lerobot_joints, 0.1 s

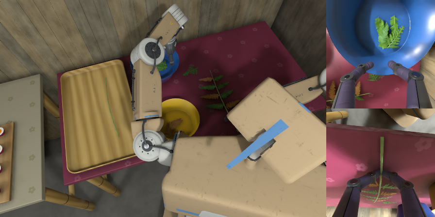R joints 121 -8 -111 120 -59 -14 94, 339 7 17, 35 23 -91, -54 84 0, 0, tips 0 -7 146, 0 9 146. L joints 120 19 -128 50 -77 32 -37, 555 341 102, 12 2 -99, 91 40 12, 31, tips 0 24 146, 0 -23 147. Torso joints 328. Base. Camera -167 151 949, 46 16 -88, 23 -97 -6
{"right_j1.pos": 120.5, "right_j2.pos": -7.6, "right_j3.pos": -110.5, "right_j4.pos": 120.2, "right_j5.pos": -58.7, "right_j6.pos": -14.5, "right_j7.pos": 93.7, "right_grip.pos": 0, "right_thumb_x.pos": 0.0, "right_thumb_y.pos": -7.4, "right_thumb_z.pos": 145.7, "right_index_x.pos": 0.0, "right_index_y.pos": 9.1, "right_index_z.pos": 146.0, "left_j1.pos": 120.5, "left_j2.pos": 18.7, "left_j3.pos": -128.1, "left_j4.pos": 49.8, "left_j5.pos": -76.9, "left_j6.pos": 32.5, "left_j7.pos": -37.1, "left_grip.pos": 25, "left_thumb_x.pos": 0.0, "left_thumb_y.pos": 24.3, "left_thumb_z.pos": 146.2, "left_index_x.pos": 0.0, "left_index_y.pos": -23.3, "left_index_z.pos": 146.6, "t1.pos": 328.0, "forward.pos": 0.0, "left.pos": 0.0, "turn_left.pos": 0.0}

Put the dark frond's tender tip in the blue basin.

{"right_j1.pos": 120.5, "right_j2.pos": -7.6, "right_j3.pos": -110.5, "right_j4.pos": 120.2, "right_j5.pos": -58.8, "right_j6.pos": -14.5, "right_j7.pos": 93.7, "right_grip.pos": 0, "right_thumb_x.pos": 0.0, "right_thumb_y.pos": -1.0, "right_thumb_z.pos": 142.7, "right_index_x.pos": 0.0, "right_index_y.pos": -1.7, "right_index_z.pos": 141.1, "left_j1.pos": 122.5, "left_j2.pos": 14.9, "left_j3.pos": -130.3, "left_j4.pos": 50.0, "left_j5.pos": -76.2, "left_j6.pos": 36.5, "left_j7.pos": -25.1, "left_grip.pos": 25, "left_thumb_x.pos": 0.0, "left_thumb_y.pos": 24.4, "left_thumb_z.pos": 146.2, "left_index_x.pos": 0.0, "left_index_y.pos": -24.0, "left_index_z.pos": 146.7, "t1.pos": 328.0, "forward.pos": -0.2, "left.pos": 0.1, "turn_left.pos": 0.0}
